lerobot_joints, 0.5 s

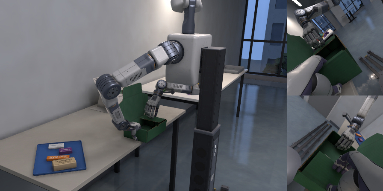R joints -10 29 -25 119 54 -74 -60, 291 -99 876, 2 4 -100, -1 100 4, 39, tips 15 21 124, 21 74 125, 4 75 125, -12 74 122, -27 77 109. L joints 52 49 -120 95 3 21 29, 288 118 800, 0 -35 -94, 4 93 -35, 11, tips 16 -32 124, 21 -58 125, 4 -58 124, -12 -58 121, -28 -69 109. Torso joints 850. Base. Camera -540 1512 1509, 48 -84 -26, -87 -50 3
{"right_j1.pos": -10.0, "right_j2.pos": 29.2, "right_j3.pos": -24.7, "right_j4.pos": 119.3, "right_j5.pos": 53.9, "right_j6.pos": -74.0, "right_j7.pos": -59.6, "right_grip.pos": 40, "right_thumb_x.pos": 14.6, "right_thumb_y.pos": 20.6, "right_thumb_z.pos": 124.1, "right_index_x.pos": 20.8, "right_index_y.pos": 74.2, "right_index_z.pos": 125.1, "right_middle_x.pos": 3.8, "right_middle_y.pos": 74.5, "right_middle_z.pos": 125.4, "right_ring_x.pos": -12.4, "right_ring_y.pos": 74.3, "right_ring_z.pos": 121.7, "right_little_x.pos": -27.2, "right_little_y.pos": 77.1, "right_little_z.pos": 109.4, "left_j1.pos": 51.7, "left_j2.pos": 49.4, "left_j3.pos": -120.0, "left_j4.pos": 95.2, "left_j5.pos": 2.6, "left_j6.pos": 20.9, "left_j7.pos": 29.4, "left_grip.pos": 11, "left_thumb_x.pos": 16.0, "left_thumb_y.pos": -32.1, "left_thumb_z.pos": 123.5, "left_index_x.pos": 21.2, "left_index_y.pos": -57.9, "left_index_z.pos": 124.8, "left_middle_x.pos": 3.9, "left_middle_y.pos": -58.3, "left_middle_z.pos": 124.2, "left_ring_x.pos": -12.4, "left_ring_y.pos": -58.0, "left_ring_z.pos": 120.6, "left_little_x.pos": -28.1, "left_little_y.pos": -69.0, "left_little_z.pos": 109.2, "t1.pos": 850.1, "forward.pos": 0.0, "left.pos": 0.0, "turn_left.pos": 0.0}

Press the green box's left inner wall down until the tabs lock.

{"right_j1.pos": -10.7, "right_j2.pos": 29.3, "right_j3.pos": -24.3, "right_j4.pos": 117.3, "right_j5.pos": 55.8, "right_j6.pos": -72.6, "right_j7.pos": -61.7, "right_grip.pos": 44, "right_thumb_x.pos": 18.6, "right_thumb_y.pos": 17.6, "right_thumb_z.pos": 126.1, "right_index_x.pos": 20.8, "right_index_y.pos": 74.2, "right_index_z.pos": 125.1, "right_middle_x.pos": 3.8, "right_middle_y.pos": 74.6, "right_middle_z.pos": 125.5, "right_ring_x.pos": -12.4, "right_ring_y.pos": 74.7, "right_ring_z.pos": 121.5, "right_little_x.pos": -27.5, "right_little_y.pos": 76.3, "right_little_z.pos": 109.3, "left_j1.pos": 62.2, "left_j2.pos": 44.2, "left_j3.pos": -131.2, "left_j4.pos": 102.2, "left_j5.pos": 2.8, "left_j6.pos": 3.2, "left_j7.pos": 37.3, "left_grip.pos": 0, "left_thumb_x.pos": 16.0, "left_thumb_y.pos": -42.6, "left_thumb_z.pos": 121.6, "left_index_x.pos": 20.2, "left_index_y.pos": -52.6, "left_index_z.pos": 123.6, "left_middle_x.pos": 3.9, "left_middle_y.pos": -58.3, "left_middle_z.pos": 124.1, "left_ring_x.pos": -12.4, "left_ring_y.pos": -59.0, "left_ring_z.pos": 121.6, "left_little_x.pos": -27.5, "left_little_y.pos": -67.5, "left_little_z.pos": 109.2, "t1.pos": 848.2, "forward.pos": 0.0, "left.pos": -0.1, "turn_left.pos": 0.0}
